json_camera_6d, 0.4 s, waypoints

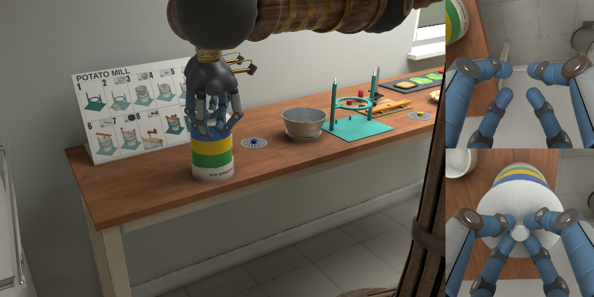R -41 -112 1273, 4 91 42, -34 41 -85, 20, tips 0 -20 178, 21 -1 178, 0 19 178, -19 -1 178. L -22 -46 1066, 4 91 42, 92 13 -38, 35, tips 0 27 179, 27 0 179, -1 -27 179, -27 0 179. Base. Camera 642, -4 -91 -42
{"right": {"position": [-0.041, -0.112, 1.273], "rotation": [0.939, 0.110, -0.327, -0.343, 0.409, -0.846], "gripper": 0.020, "thumb": [0.000, -0.020, 0.178], "index": [0.021, -0.001, 0.178], "middle": [0.000, 0.019, 0.178], "ring": [-0.019, -0.001, 0.178]}, "left": {"position": [-0.022, -0.046, 1.066], "rotation": [0.400, -0.401, 0.824, 0.916, 0.135, -0.379], "gripper": 0.035, "thumb": [0.000, 0.027, 0.179], "index": [0.027, 0.000, 0.179], "middle": [-0.001, -0.027, 0.179], "ring": [-0.027, 0.000, 0.179]}, "base": [0.000, 0.000, 0.000]}

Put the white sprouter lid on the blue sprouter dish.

{"right": {"position": [-0.040, -0.106, 1.275], "rotation": [0.939, 0.110, -0.327, -0.342, 0.409, -0.846], "gripper": 0.005, "thumb": [0.000, -0.012, 0.174], "index": [0.009, 0.000, 0.172], "middle": [0.001, 0.008, 0.172], "ring": [-0.008, 0.000, 0.171]}, "left": {"position": [-0.022, -0.046, 1.066], "rotation": [0.400, -0.401, 0.824, 0.916, 0.134, -0.379], "gripper": 0.035, "thumb": [0.000, 0.028, 0.178], "index": [0.027, 0.000, 0.179], "middle": [-0.001, -0.028, 0.178], "ring": [-0.027, 0.000, 0.179]}, "base": [0.000, 0.000, 0.000]}
